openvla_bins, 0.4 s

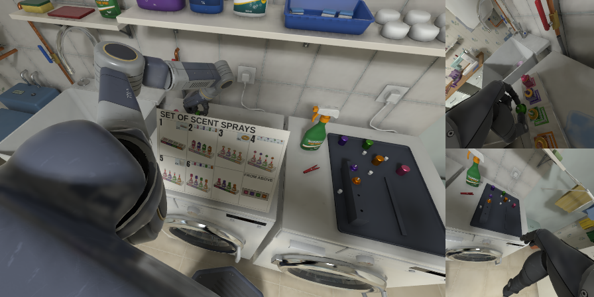R 462 297 302, 0 62 79, 63 -61 48, 96, tips 15 -12 123, 21 106 124, 4 106 125, -13 107 122, -28 104 102. L -105 -140 803, 0 62 79, 95 23 -19, 9, tips 17 -30 107, 18 -62 109, 7 -45 63, -11 -43 56, -22 -42 51. Base. Head 39 52. Camera 677, 0 -62 -79

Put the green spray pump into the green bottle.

128 128 128 128 128 128 255 128 128 128 128 128 128 128 128 128 128 128 128 128 128 128 129 142 147 128 128 128 0 128 128 128 128 128 128 128 128 128 128 128 128 128 128 128 128 128 128 128 128
